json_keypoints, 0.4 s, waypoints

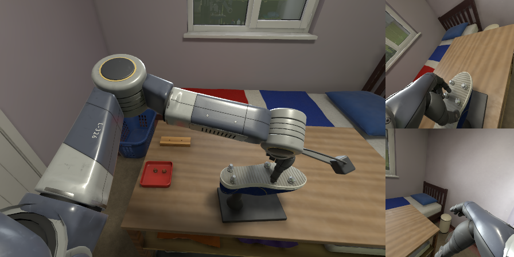R 302 -502 374, 61 8 -79, 60 -70 39, 96, tips 15 -12 123, 21 106 124, 4 106 125, -13 107 122, -28 104 102. L 496 -73 226, 0 0 -100, -96 29 0, 30, tips 15 -14 124, 15 -74 125, 6 -43 74, -10 -40 66, -21 -39 59. Base. Head 22 39. Camera 112 30 636, 72 29 -63, 37 -93 0
{"right": {"points": [228.4, -511.5, 468.2, 266.9, -461.5, 350.8, 336.3, -542.6, 396.3], "thumb": [14.9, -12.0, 123.1], "index": [21.1, 105.6, 124.2], "middle": [3.9, 106.3, 125.3], "ring": [-12.5, 106.7, 121.6], "little": [-28.1, 104.4, 102.2]}, "left": {"points": [496.2, -73.4, 345.5, 472.1, -66.2, 225.6, 519.9, -80.7, 225.5], "thumb": [14.8, -13.8, 124.5], "index": [15.2, -74.1, 125.2], "middle": [6.2, -43.4, 74.2], "ring": [-10.0, -39.9, 65.8], "little": [-21.2, -38.8, 59.5]}, "base": [0.0, 0.0, 0.000], "head": [0.378, 0.683]}

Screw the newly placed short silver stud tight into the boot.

{"right": {"points": [228.5, -511.6, 467.9, 267.2, -461.6, 350.6, 336.5, -542.7, 396.2]}, "left": {"points": [496.4, -73.1, 342.5, 477.8, -70.8, 222.6, 514.2, -75.5, 222.5], "thumb": [14.8, -20.7, 124.5], "index": [15.3, -64.8, 125.2], "middle": [6.2, -43.3, 73.6], "ring": [-10.0, -40.4, 65.6], "little": [-20.8, -38.6, 58.8]}}
